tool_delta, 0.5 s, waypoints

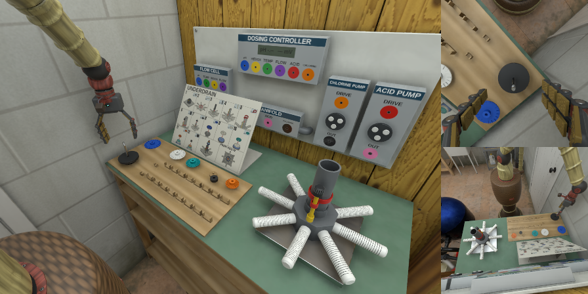R -430 435 743, 0 100 0, -98 0 -18, 100. Base. Camera 571, -2 56 83, 100 3 0

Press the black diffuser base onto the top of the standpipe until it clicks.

R500498603500499499500
